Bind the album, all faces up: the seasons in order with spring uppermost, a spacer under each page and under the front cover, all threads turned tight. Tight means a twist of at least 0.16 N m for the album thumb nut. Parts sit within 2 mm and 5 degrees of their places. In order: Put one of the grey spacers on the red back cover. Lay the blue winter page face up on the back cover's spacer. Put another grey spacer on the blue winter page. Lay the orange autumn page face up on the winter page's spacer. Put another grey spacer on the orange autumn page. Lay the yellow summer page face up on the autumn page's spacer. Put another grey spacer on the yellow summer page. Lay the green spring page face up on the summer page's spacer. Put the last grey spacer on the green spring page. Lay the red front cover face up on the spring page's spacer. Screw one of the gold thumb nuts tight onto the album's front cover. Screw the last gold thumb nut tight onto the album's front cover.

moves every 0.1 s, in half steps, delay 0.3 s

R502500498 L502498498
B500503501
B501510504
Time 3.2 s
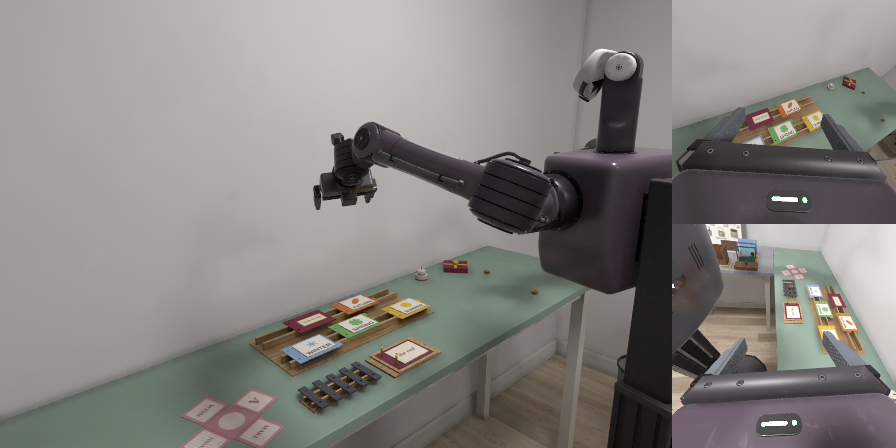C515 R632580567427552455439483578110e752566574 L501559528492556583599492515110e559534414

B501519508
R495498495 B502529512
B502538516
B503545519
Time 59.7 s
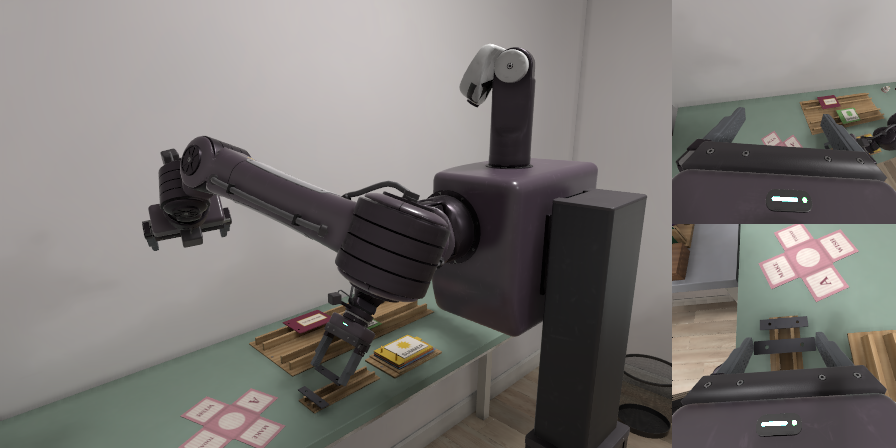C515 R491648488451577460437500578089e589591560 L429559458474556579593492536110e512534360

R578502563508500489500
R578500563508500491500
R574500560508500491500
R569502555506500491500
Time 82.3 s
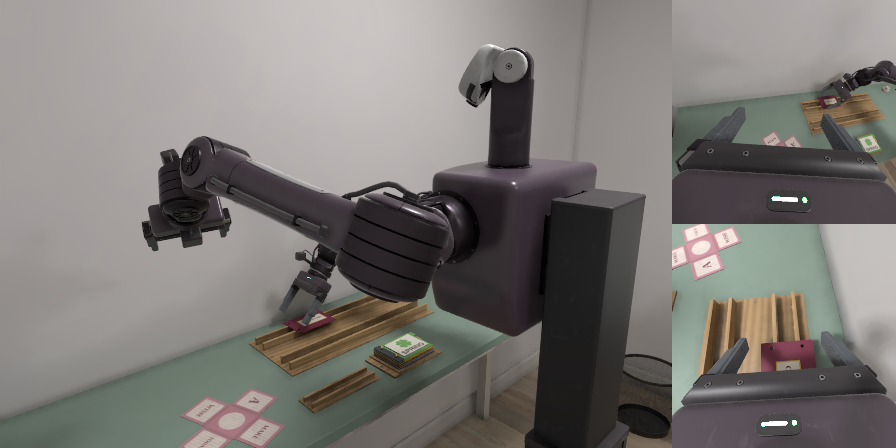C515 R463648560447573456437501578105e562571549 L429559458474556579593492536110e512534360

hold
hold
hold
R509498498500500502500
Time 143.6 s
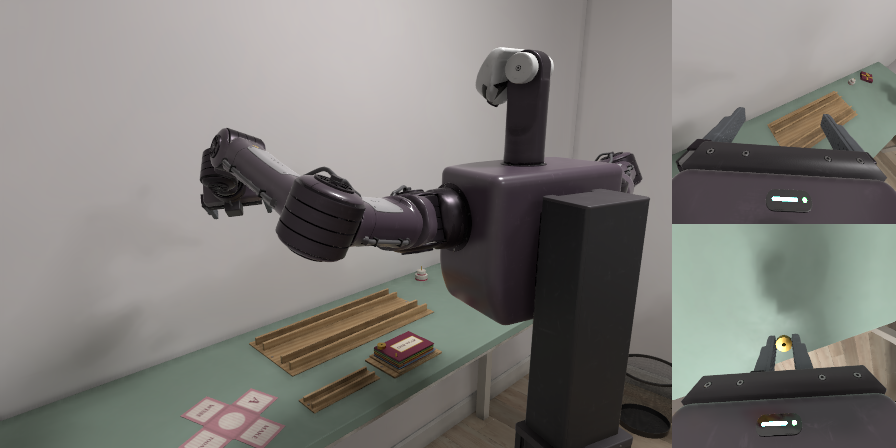C515 R660645620500600500593500538022e682549554 L444559510499556583599492506110e493535391

R407500418498440500500e488488508
R407500420500440500500
R407498420500440502500
R407498418498440502500
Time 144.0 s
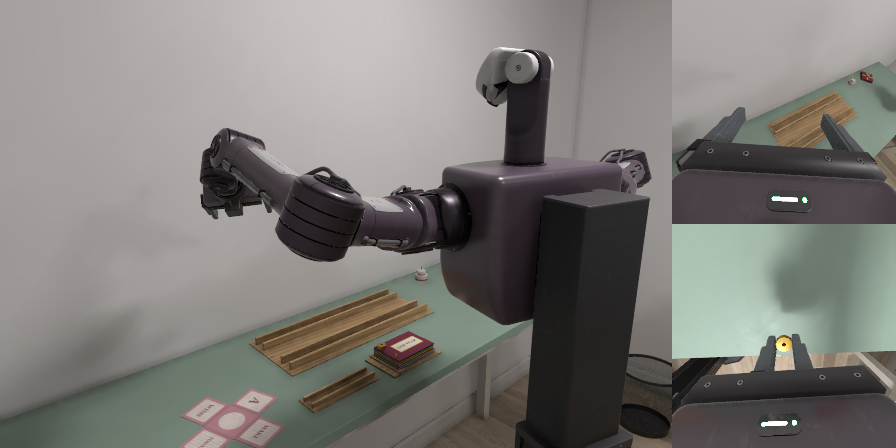C515 R639643603500600500566500575022e684547552 L444559510499556583599492506110e493535391

R407500418498440500500
R409500420500442500500e445488535
R409498420500442502500e435486535
R409498420500440502500
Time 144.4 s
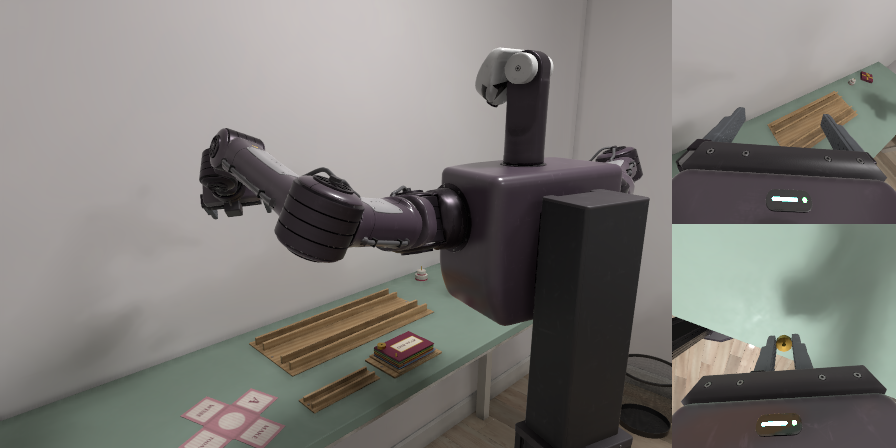C515 R618643585500600500525500597022e677546557 L444559510499556583599492507110e493535391

R409500420500440500500
R409500420500440500500
R409498420498440500500
R409498420498440502500e387494516
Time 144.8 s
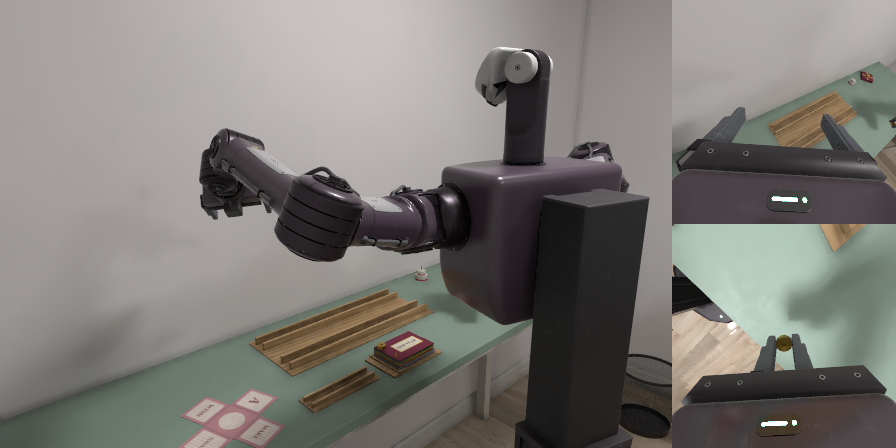C515 R599643570500600500485500599022e666544563 L444559510499556583599492506110e493535391

R409498420500440502500
R409498420500442502500
R409500420500442500500
R409500420500440500500
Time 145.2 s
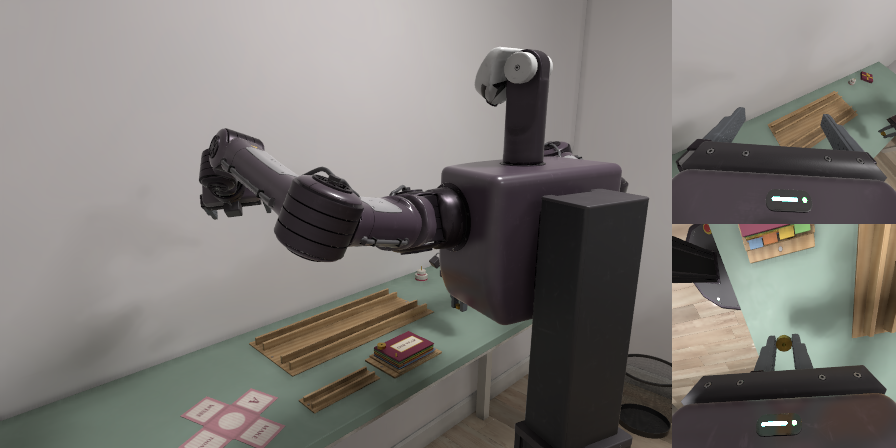C515 R578643552501600500442500581022e643543569 L444559510499556583599492507110e493535391

R409498420500440502500
R411498421500440502500
R413498421500442502500
R423498431500450500500
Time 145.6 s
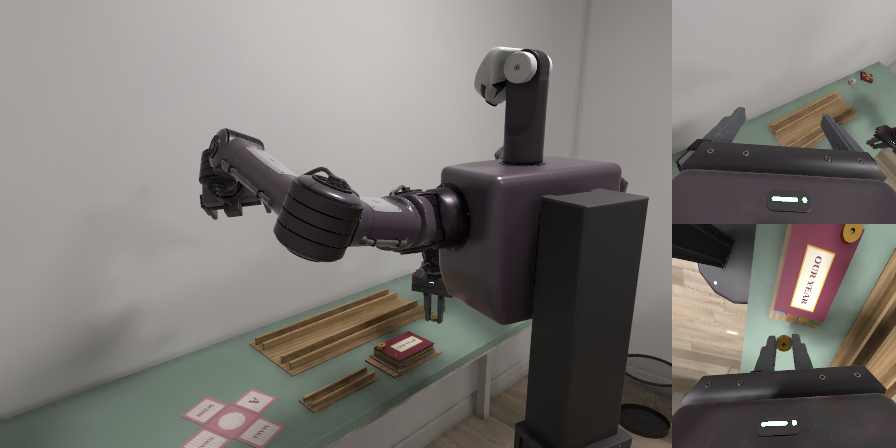C515 R554643533501600500409501542022e610543564 L444559510499556583599492507110e493535391

R437500444500458500500
R460506464500472502500
R481512482500486502500
R497510493
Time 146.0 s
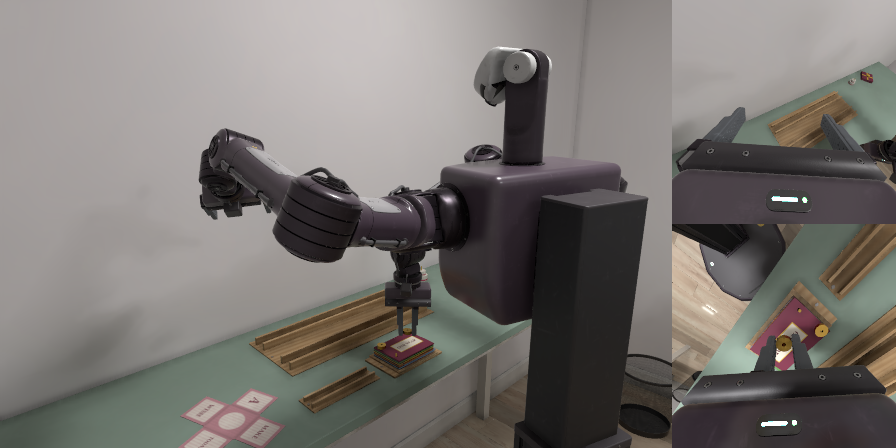C515 R537643519501600500400501505022e593543555 L444559510499556583599492507110e493535391

R502506498
hold
hold
hold
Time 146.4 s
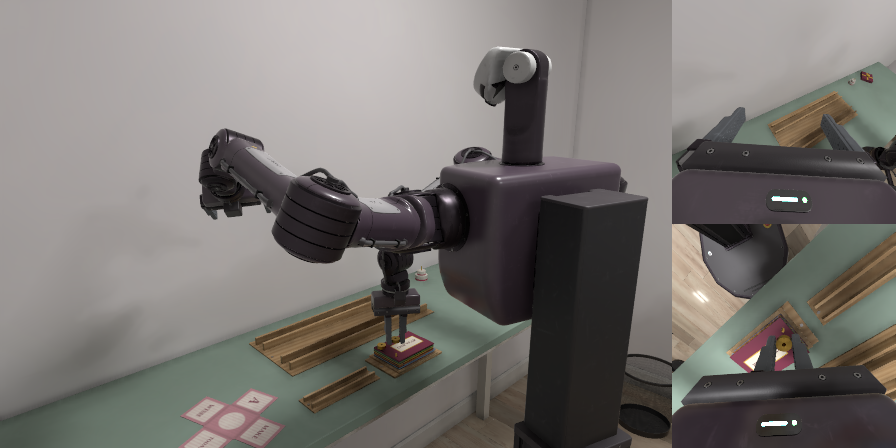C515 R531645514500600500400500491022e587544550 L444559510499556583599492507110e493535391

hold
R504498501
R506498501
R506498501
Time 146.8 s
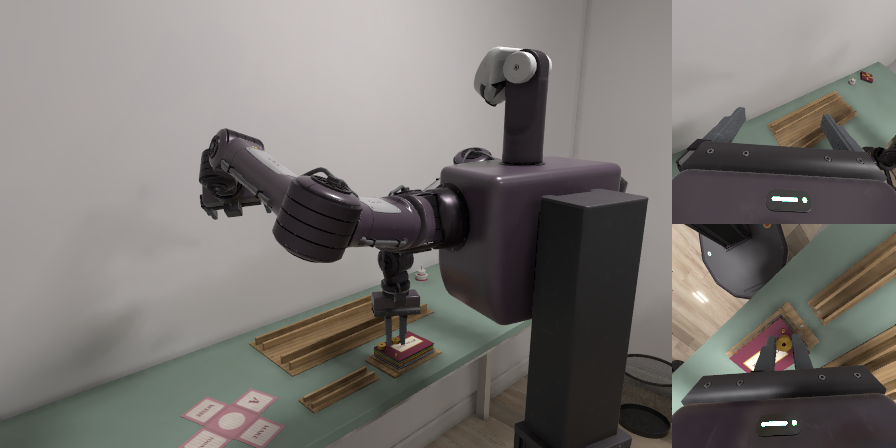C515 R531646513500600500400500492022e587544550 L444559510499556583599492506110e493535391

hold
hold
hold
R503508494
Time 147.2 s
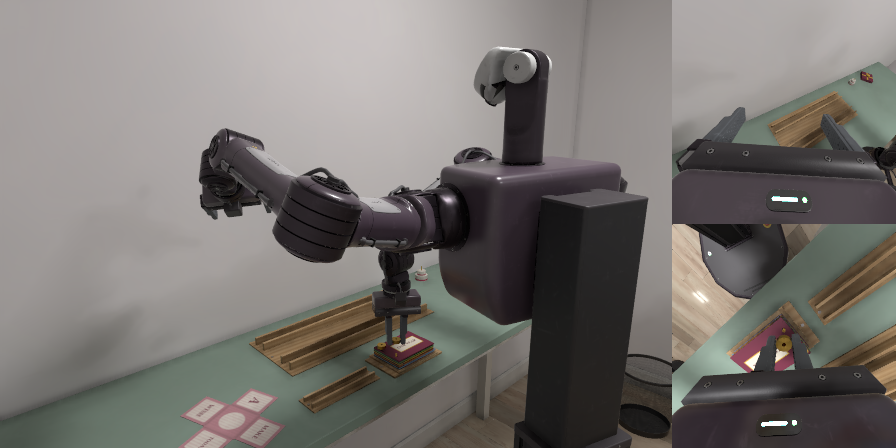C515 R532645514500600500400500492022e587544551 L444559510499556583599492507110e493535391

R503516492
R503520492
R503518496
R504514499
R502512500
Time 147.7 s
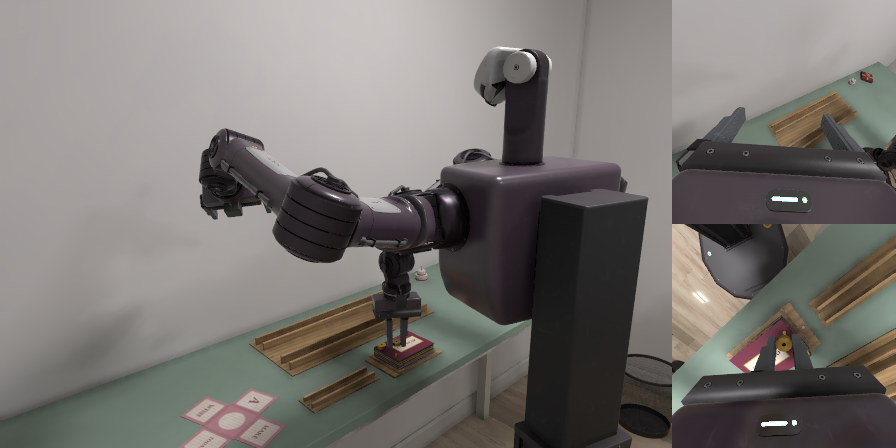C515 R532647513500600500400500492022e586545550 L444559510499556583599492506110e493535391

R502508500
R502506498
R502506498
R502506498
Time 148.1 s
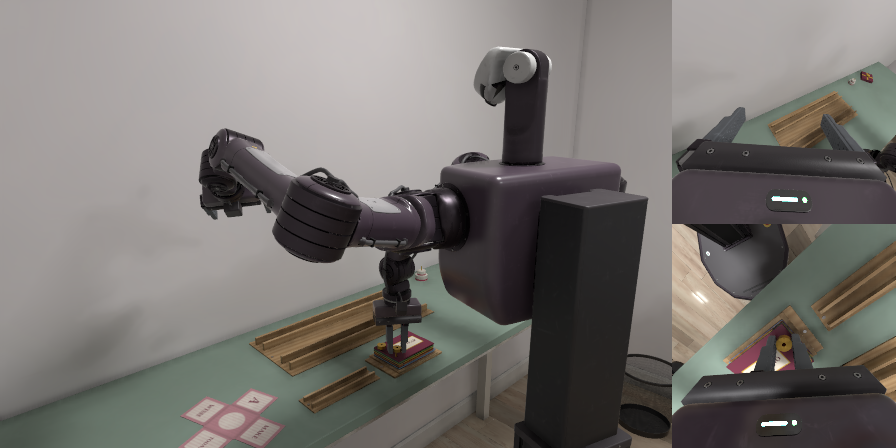C515 R532651513500600500400500492022e586547550 L444559510499556583599492507110e493535391

hold
R504500499
hold
hold
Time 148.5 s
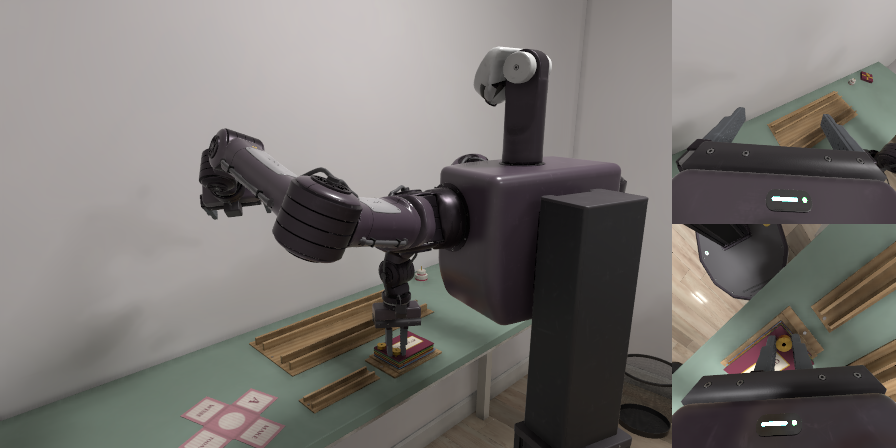C515 R532653513500600500400500492022e585548550 L444559510499556583599492506110e493535391

R502500498500544500506
R502502498500592500500
R502502500500608500500
R502500500500608502500
R502500500502608502500
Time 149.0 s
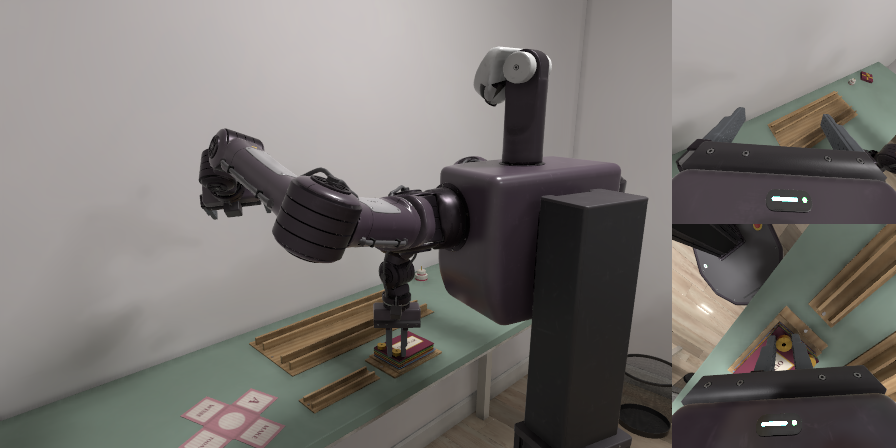C515 R532653513500600500401500515022e586550550 L444559510499556583599492506110e493535391

R504500499502608500500
R504500499500608500500e502512500
R502500498500608500500
R502500500500608500500e496500497
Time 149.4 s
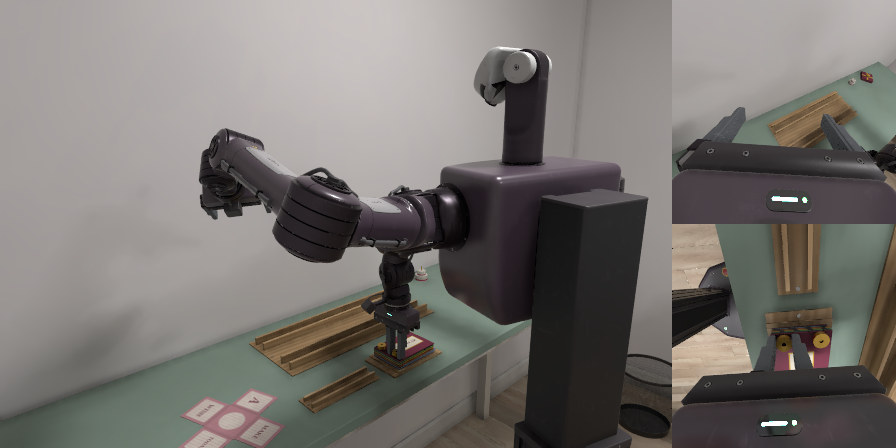C515 R532653513500600500445500583022e588558552 L444559510499556583599492506110e493535391

R502500500500608500500e496496497
R502500498500608500500e496496497 L502498498
R502500498500610500500e496500497
R502500498500610500500e496500497
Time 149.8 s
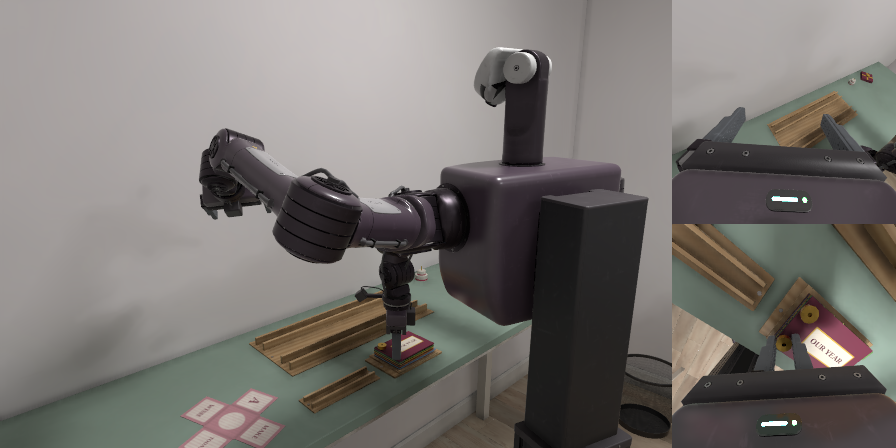C515 R532653513500600500524500597022e589560552 L444559510499556583599492506110e493535391

R502500498500608500500e498508498
R502500498500608500500e498502498
R502500498500608500500e496496497
R502500498500608500500e496500497
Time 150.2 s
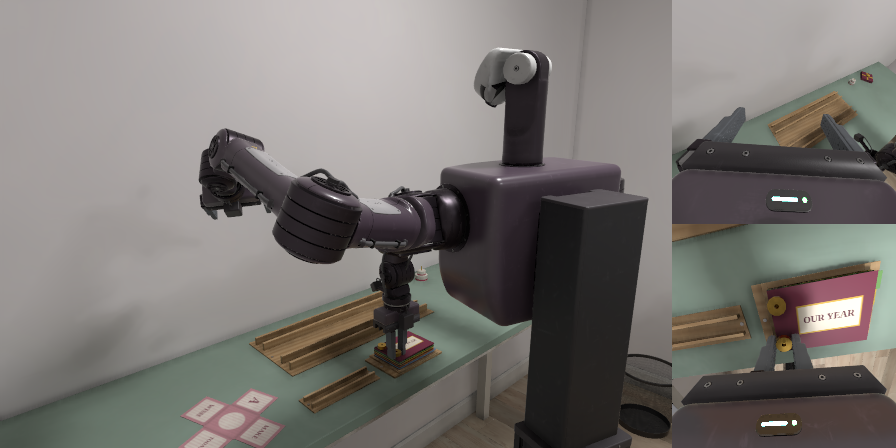C515 R532653513500600500592500538022e589560552 L444559510499556583599492506110e493535391

R502500498500610500500e496502497
R502500498500610500500e496500497
R502500498500608500500e493498495
R502500498500608500500e498504498
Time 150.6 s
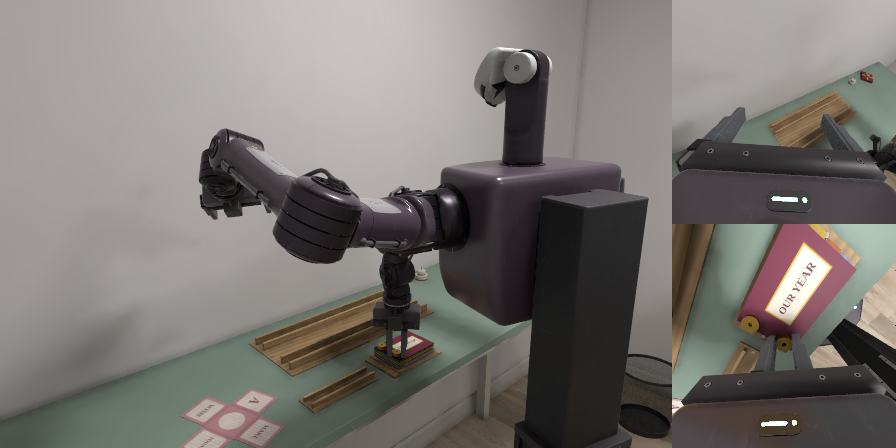C515 R532654513500600500594500467022e589560552 L444559510499556583599492506110e493535391

R502500498500608500500e496500497
R502500498500608500500e498508498
R502500498500610500510e498504498
R502500498500610500500e498506498
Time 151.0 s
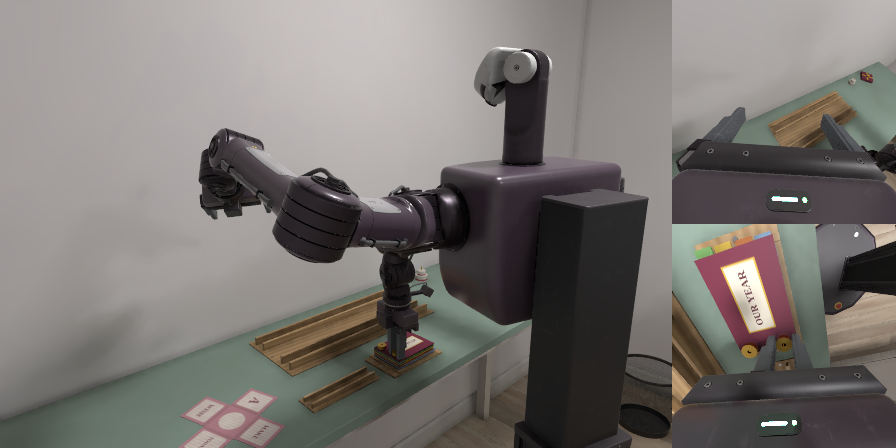C515 R532654513500600500530500405022e589560552 L444559510499556583599492506110e493535391

R502500498500594500500
R502500498500516500500
R502500500500434500500e492476497
R502500500500398500500
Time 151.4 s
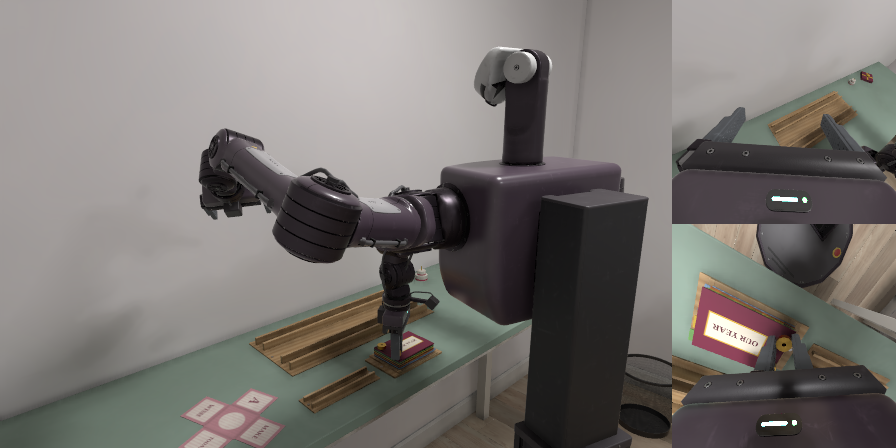C515 R532654513500600500460500408022e589561552 L444559510499556583599492506110e493535391

R504498499500390500500
R504498499500390500500
R502498498500392500500e487462492
R502498500500392500500
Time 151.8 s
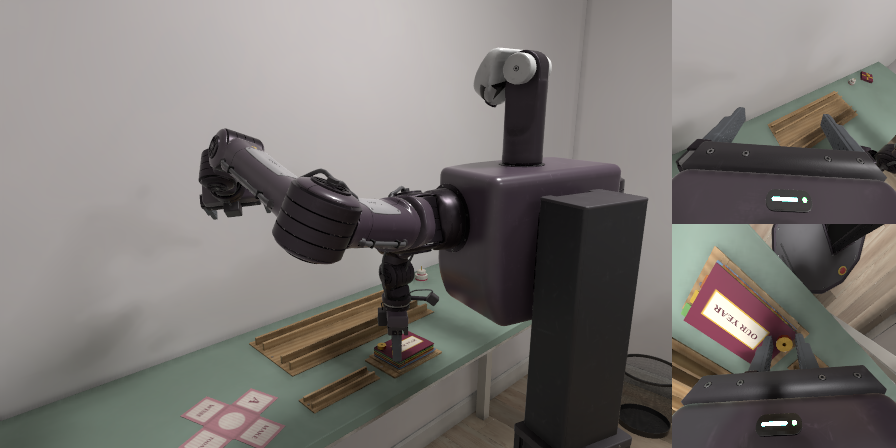C515 R532654513500600500505500400032e588558552 L444559510499556583599492506110e493535391

R502498500500390500500
R502498498500390500500e493480493
R502498498500392500500e493488493
R502498498500392500500e495496495
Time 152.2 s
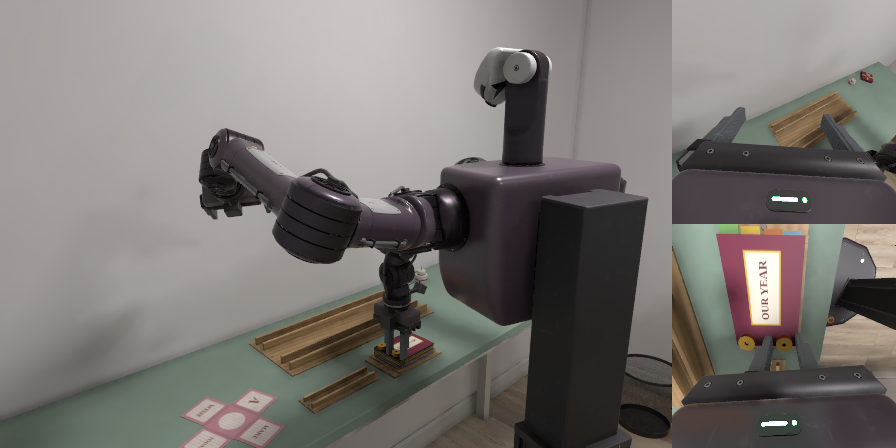C515 R532654513500600500578500437032e586550550 L444559510499556583599492507110e493535391

R502498500500392500500e502506502
R504498499500392500500e500502500 Le500496502
R504498499500390500500e500496500
R502498498500390502500e500498500
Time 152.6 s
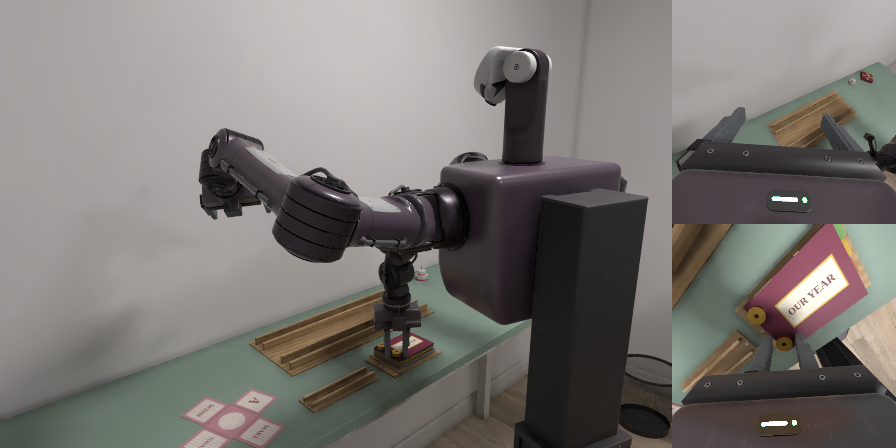C515 R532654513500600500597500525032e585547549 L444559510499556583599492506110e493535391

R502498498500392500500e496500497
R502498498500392500500e495502495
R502500498500390500500e496502497
R502498498500390500500e500498500
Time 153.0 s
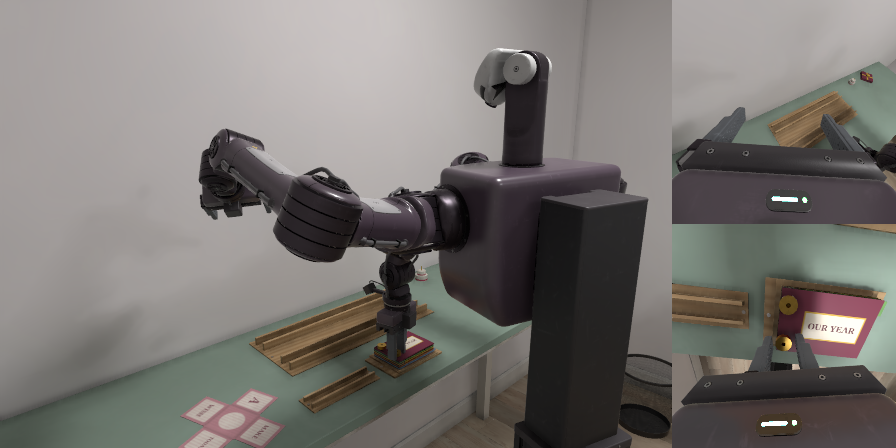C515 R532653513500600500546500589032e585547549 L444559510499556583599492506110e493534391

R502498500500392500500e500500500
R502498498500392500500e498496498
R502498498500392500500e495496495
R504498499500390500500e498506500
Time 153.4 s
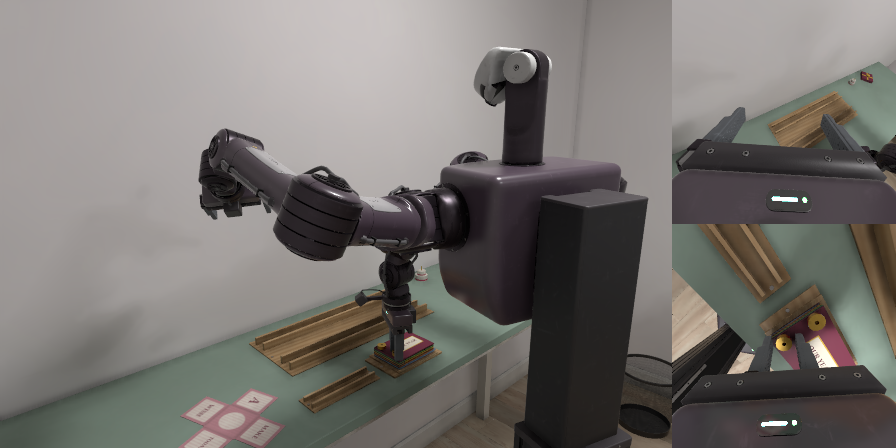C515 R532653513500600500465500594032e585547549 L444559510499556583599492506110e493535391

R502498500500390500500e502502502
R502500500500392500500e500498500
R502498498500392500487
R502498498500392500500
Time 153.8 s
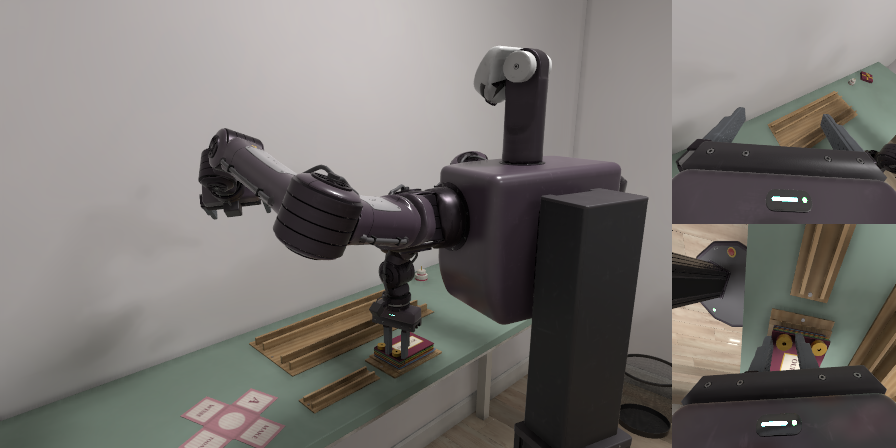C515 R532653513500600500407500537032e585546549 L444559510499556583599492507110e493534391

R502498498500398500500e490476486
R504498499500436500500
hold
hold
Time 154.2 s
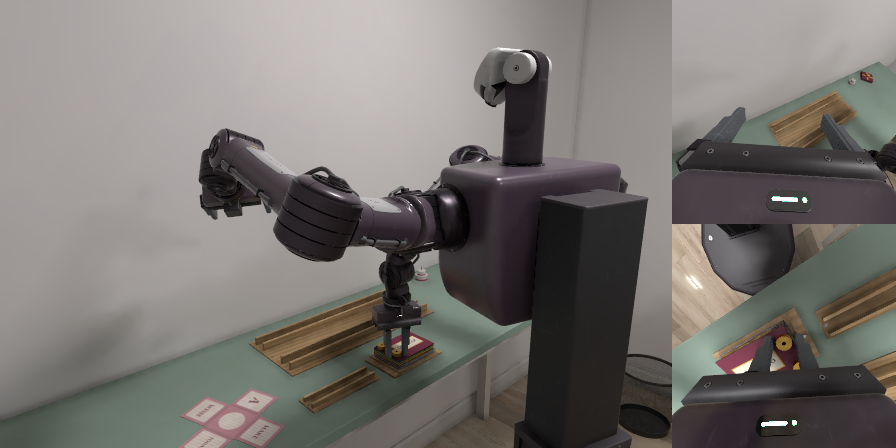C515 R532653513500600500409500458032e583541547 L444559510499556583599492506110e493534391

hold
R502498500500500500496
hold
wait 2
R502500498500546500500
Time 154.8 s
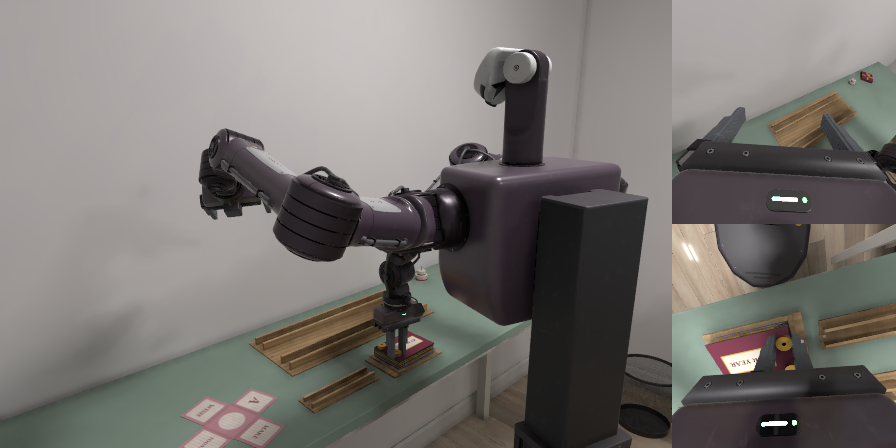C515 R532653513500600500413500450022e583541546 L444559510499556583599492506110e493534391

R502500498500592500500
R502500498500606500500
R502498498500606500500
R502500498500608500500
R502500498500608500500
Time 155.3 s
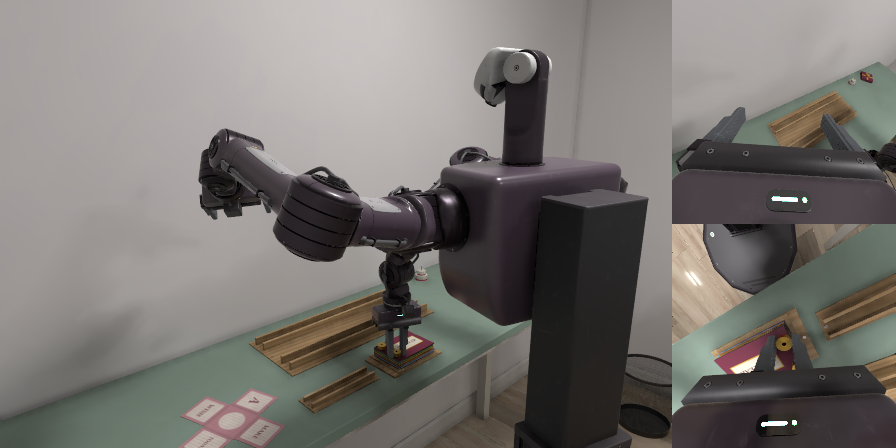C515 R532653513500600500402500482022e584544548 L444559510499556583599492506110e493534391

R504498499500608502500
R504498499500608502500
R502500498500608500500
R502500498500606500500e498518498
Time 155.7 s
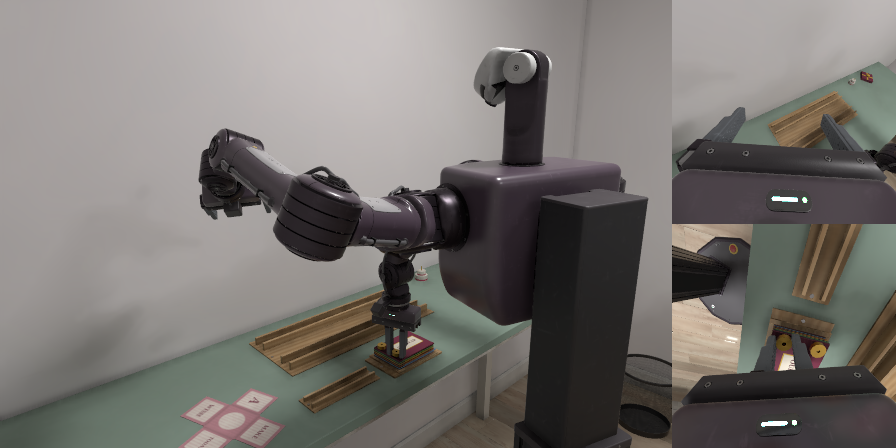C515 R532653513500600500420500560022e586553551 L444559510499556583599492506110e493534391

R502498498500606500500e496502497
R502498498500608500500e496498497
R502498498500608500500e498506498
R502500498500608500500e498502498
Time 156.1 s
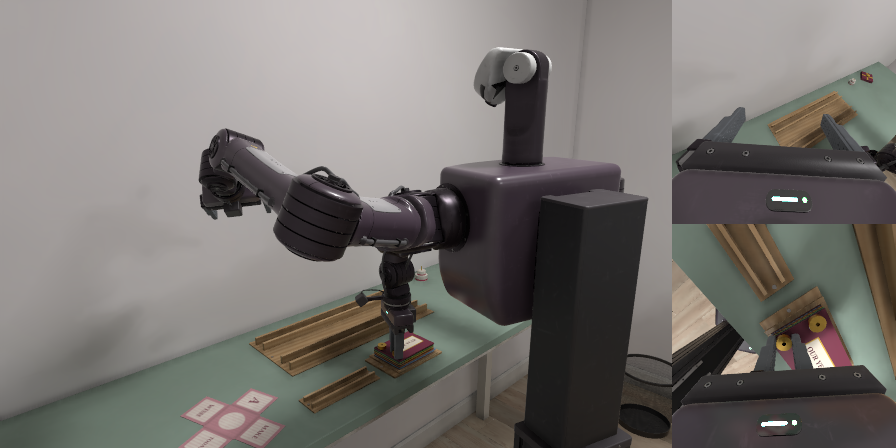C515 R532653513500600500490500599022e588559552 L444559510499556583599492506110e493534391

R502500498500608500500e496500497
R502498498500608500500e496500497
R502498498500608500500e496498497
R502500498500608500500e496498497
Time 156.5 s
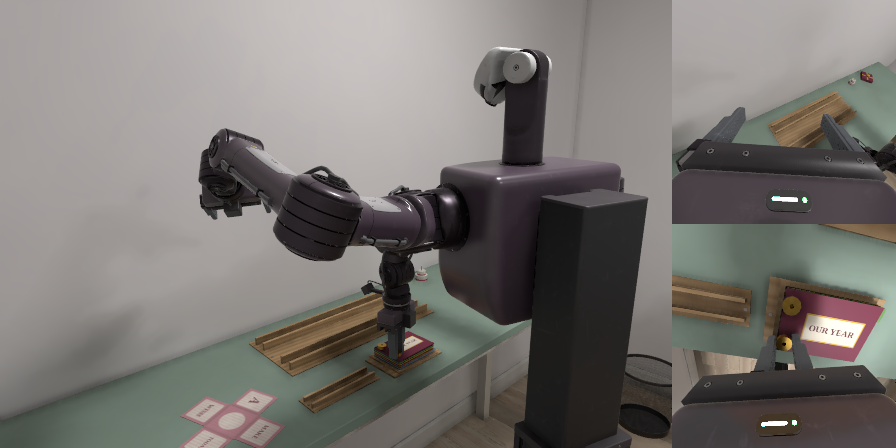C515 R532653513500600500566500575022e589559552 L444559510499556583599492506110e493534391

R502498498500606500500e496500497
R502498498500606500500e498506498
R502500498500608500500e498504498
R502500498500608500500e496502497
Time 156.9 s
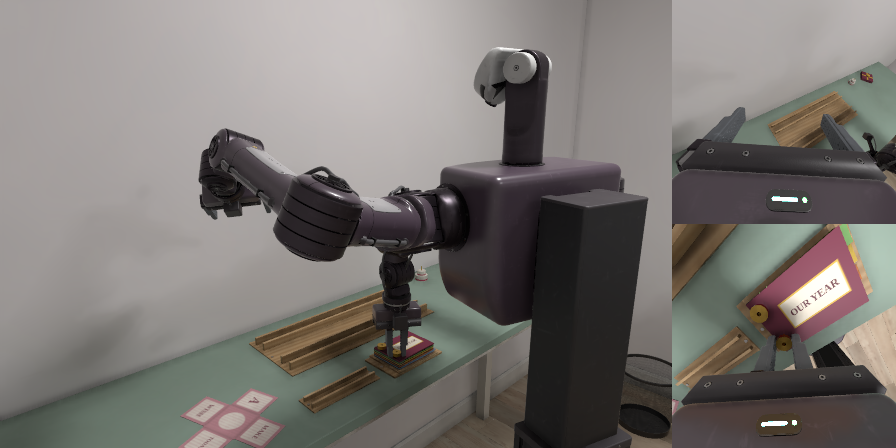C515 R532653513500600500600500502022e588559552 L444559510499556583599492506110e493534391

R502498498500608500500e494492497
R502498500500608500500
R502498500500608500500e496498497
R502500498500608500510
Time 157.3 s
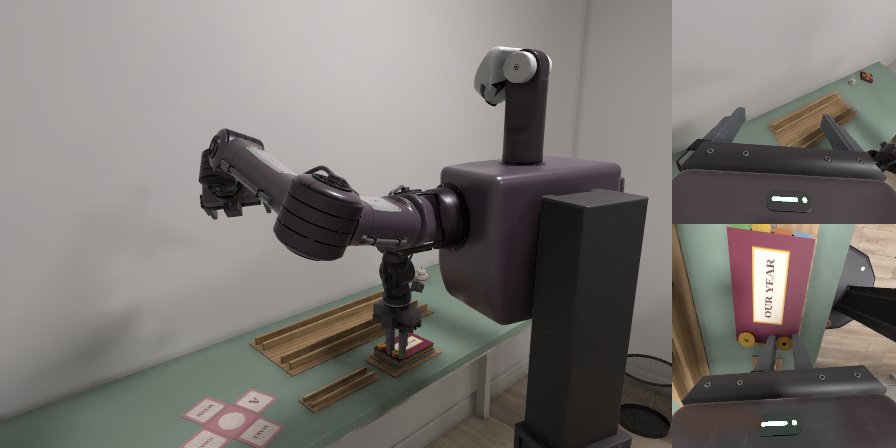C515 R532653513500600500570500428022e589560552 L444559510499556583599492506110e493534391

R502498498500608500500e500518498
R502498498500592500500e498504498
R502498498500516500500e494480497
R504500499500434500500
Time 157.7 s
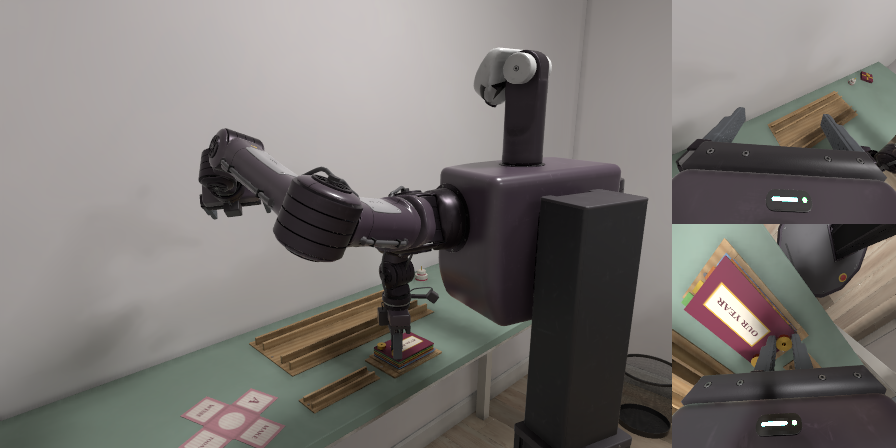C515 R532653513500600500495500400022e589560552 L444559510499556583599492506110e493534391

R504500501500398500500
R502498498500392500500
R502498498500390500500
R504498501500390500500
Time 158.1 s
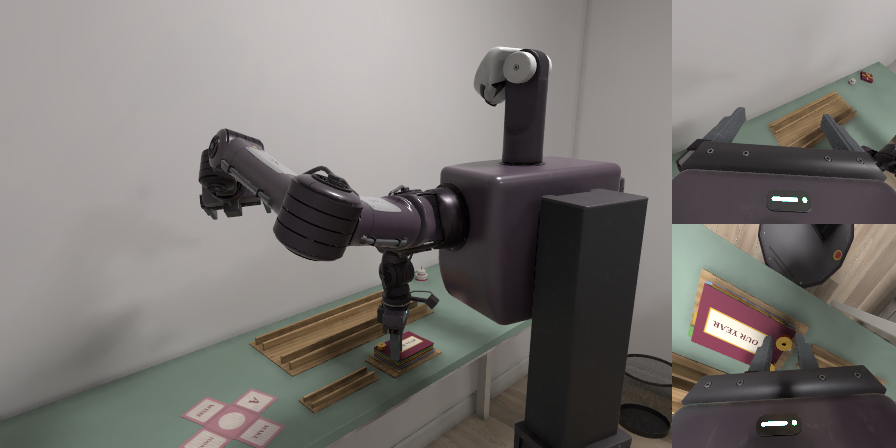C515 R532653513500600500491500400032e587556552 L444559510499556583599492507110e493534391

R502498498500392502500
R502498498500392500500
R504498501500392500500e490484488
R504498499500392500500e498492498
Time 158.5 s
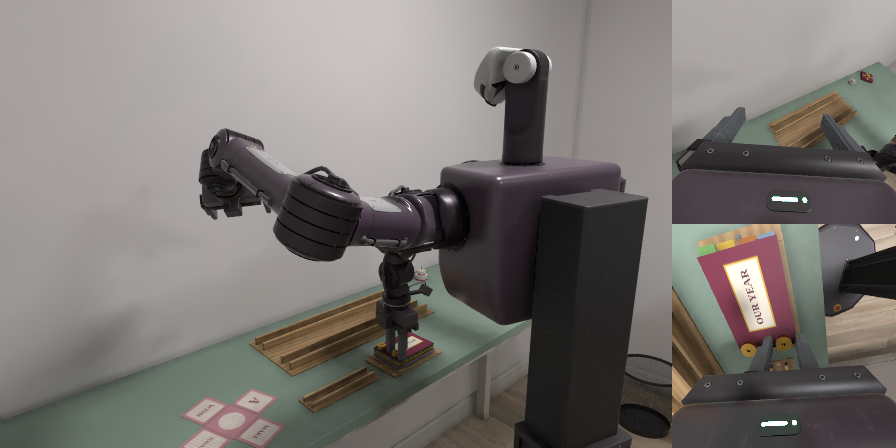C515 R532653513500600500560500420032e586551550 L444559510499556583599492507110e493534391

R502498498500392500500e500500500
R502500500500390500500e495498495
R502500498500390500500e496498497
R502498498500392500500e496500497
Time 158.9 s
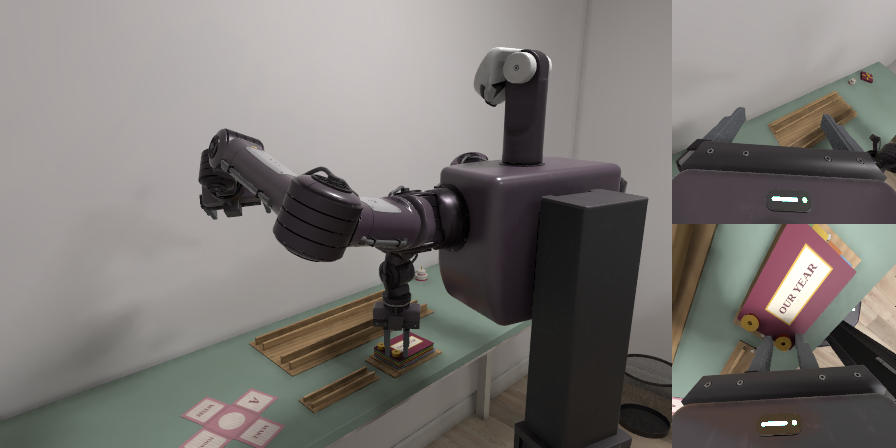C515 R532653513500600500600500490032e585547549 L444559510499556583599492506110e493534391

R502498498500392500500e502502502
R502498500500390502500e498502498
R504500499500390500500e500500500
R504498499500392500500e498496498
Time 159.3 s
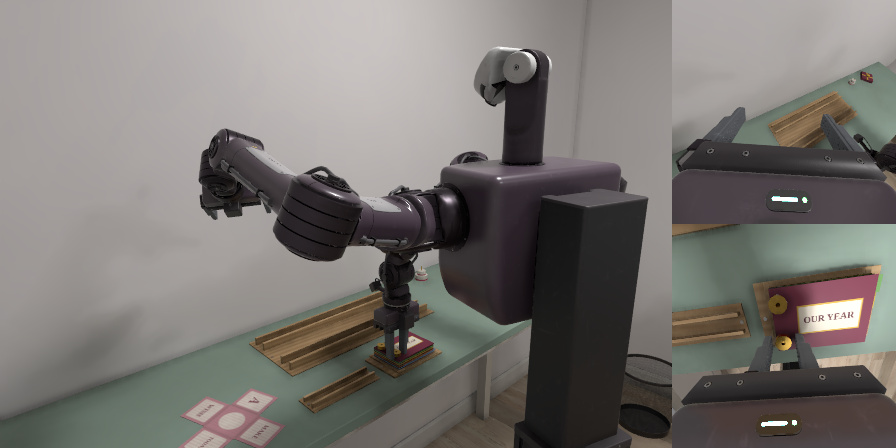C515 R532653513500600500574500567032e585546549 L444559510499556583599492506110e493534391

R502498498500392500500e496500497
R502498500500392500500e498504500
R502500498500390500500e496502497
R502500498500390500500e496502497
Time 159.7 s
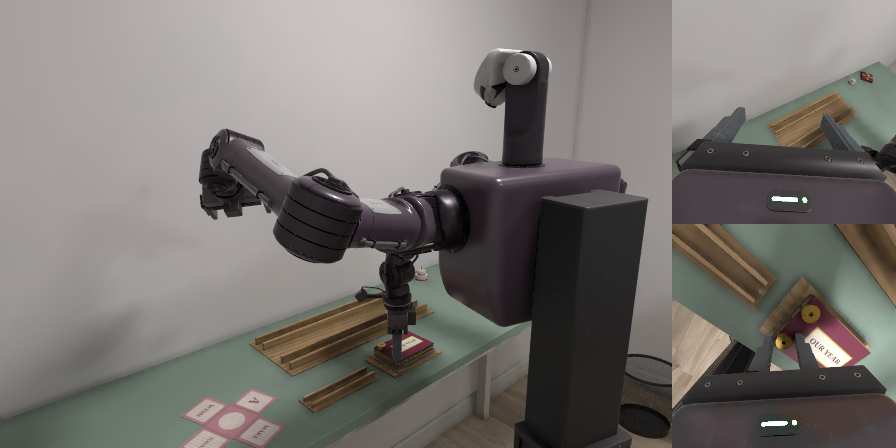C515 R532653513500600500500500600032e585546549 L444559510499556583599492506110e493535391

R502498498500392500500e498496498
R502498498500392500500e500498500
R502498498500390500500e502506502
R502498500500392500487
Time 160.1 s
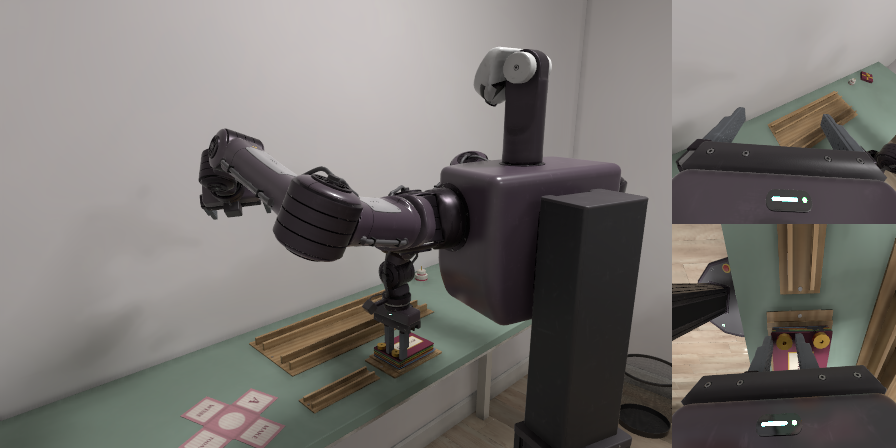C515 R532653513500600500426500567032e585546549 L444559510499556583599492507110e493534391

R504500501500392500500
R502498498500398500500
R502498498500438500500
R502498498500478500500
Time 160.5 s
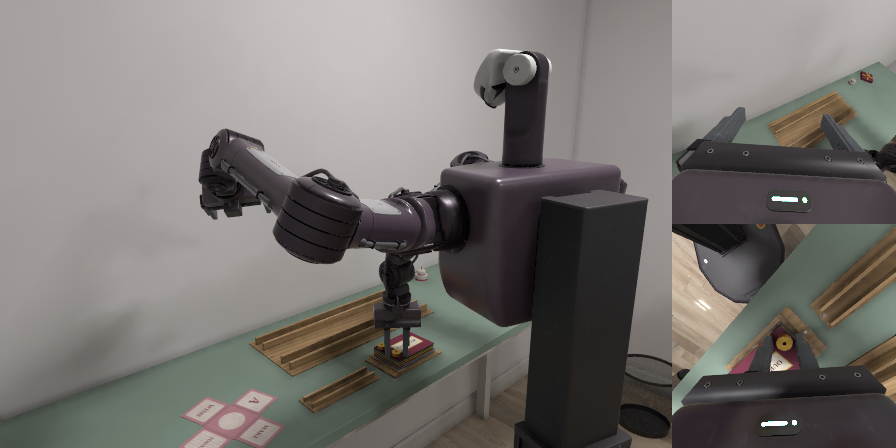C515 R532653513500600500400500490032e584545548 L444559510499556583599492506110e493535391

hold
hold
R502500500500502500496
hold
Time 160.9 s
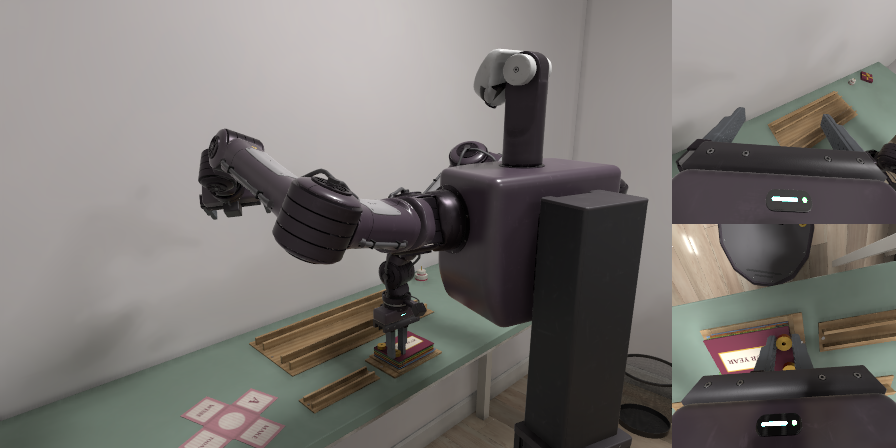C515 R532653513500600500417500444022e583540546 L444559510499556583599492506110e493535391

hold
hold
R502500500500546500500e506526513
R502500500500592500500
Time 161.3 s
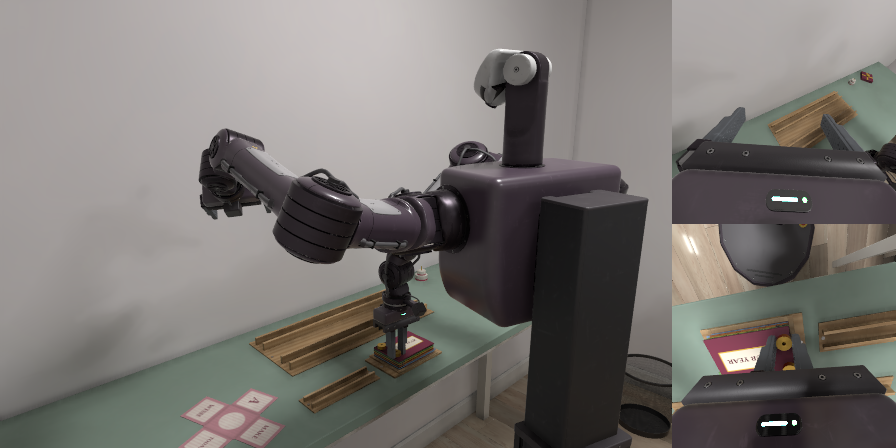C515 R532653513500600500417500444022e583540546 L444559510499556583599492506110e493535391

R504500499500608502500
R504500499502608502500
R504500499500608500500
R502500498500610500500
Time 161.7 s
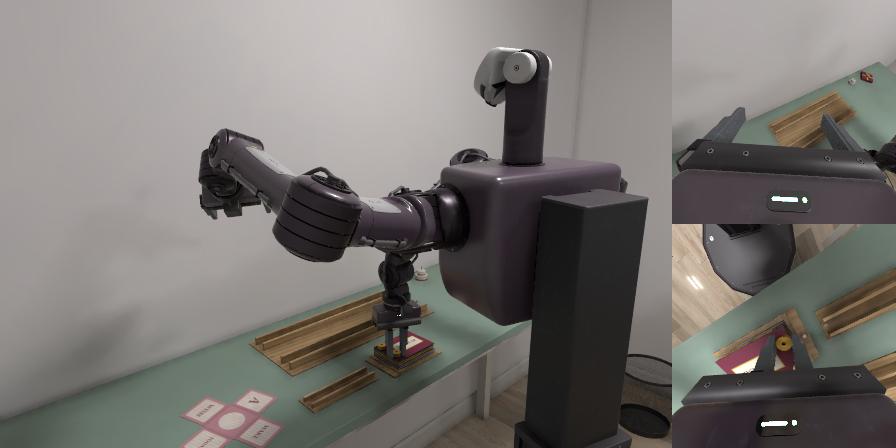C515 R532653513500600500401500486022e584545548 L444559510499556583599492506110e493534391

R502500498500608500500
R502500498500608500500
R502500498500610500500
R504500499500608500500e502514500
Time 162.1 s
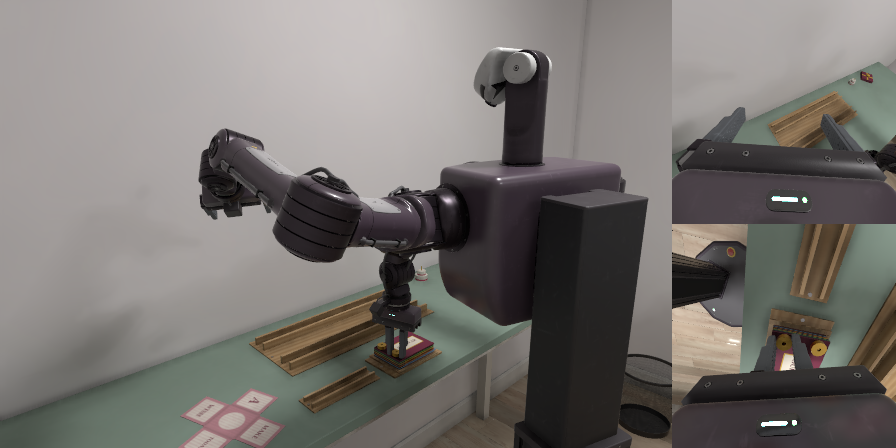C515 R532653513500600500430500571022e587555551 L444559510499556583599492506110e493534391

R504500499500608502500
R502500498500608502500e500498500
R502500498500608500500
R502500498500608500500e498500498
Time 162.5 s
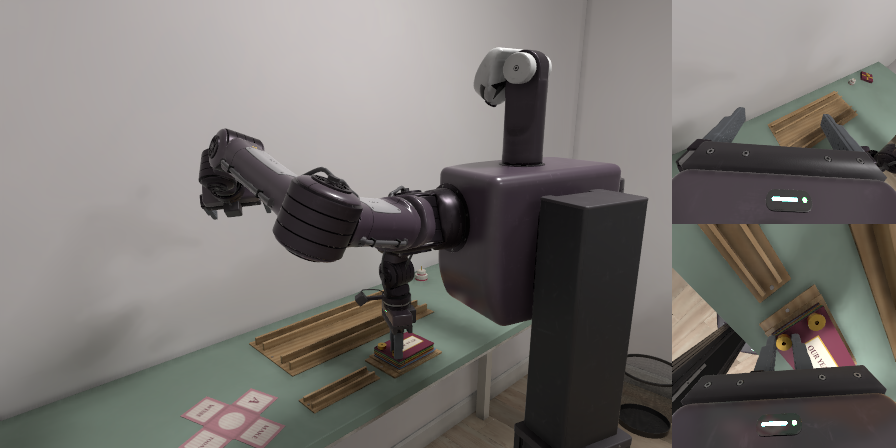C515 R532653513500600500506500600022e589560552 L444559510499556583599492506110e493534391

R502500498500610500500e496494497
R502500498500608500500e496496497
R502498498500608500500e496502497
R502500498500608500500e498502498
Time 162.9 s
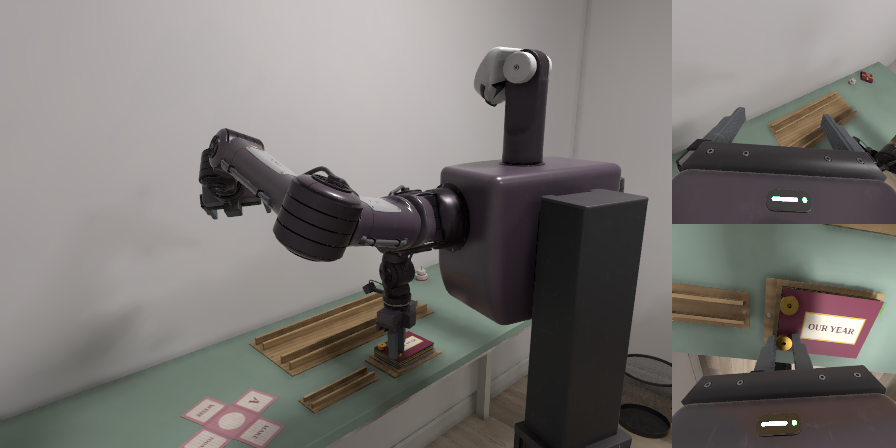C515 R532653513500600500571500571022e589560552 L444559510499556583599492507110e493534391

R502500498500608500500e496494497
R502500498500610500500e496500497
R502498498500610500500e496502497
R502500498500608500500e498504498
